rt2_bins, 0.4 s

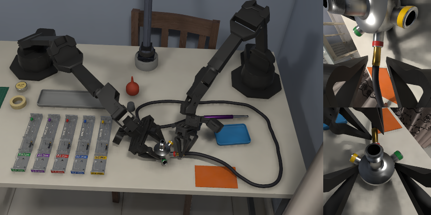R 486 99 31, 13 68 -72, 98 -19 0, 66. L 499 183 42, 59 -8 -80, -73 37 -58, 34. Camera 1286 140 1094, -69 -4 -73, -8 100 3

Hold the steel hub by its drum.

0 128 129 128 128 127 128 67 128 128 127 128 129 128 123
